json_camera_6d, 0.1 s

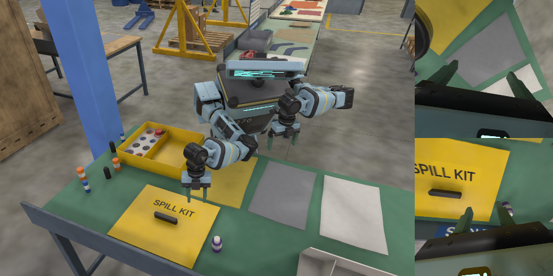R -42 245 1088, 0 90 44, 100 1 -1, 51. L 333 31 1216, 1 81 59, 96 -18 23, 110. Base. Camera 996, -1 -81 -59
{"right": {"position": [-0.042, 0.245, 1.088], "rotation": [0.014, -0.445, 0.896, 1.000, 0.006, -0.012], "gripper": 0.051}, "left": {"position": [0.333, 0.031, 1.216], "rotation": [-0.292, -0.563, 0.774, 0.956, -0.181, 0.229], "gripper": 0.110}, "base": [0.000, 0.000, 0.000]}

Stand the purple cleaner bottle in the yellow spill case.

{"right": {"position": [-0.011, 0.271, 1.058], "rotation": [-0.029, -0.438, 0.899, 1.000, -0.023, 0.021], "gripper": 0.051}, "left": {"position": [0.333, 0.032, 1.216], "rotation": [-0.291, -0.563, 0.773, 0.957, -0.181, 0.229], "gripper": 0.110}, "base": [0.000, 0.000, 0.000]}
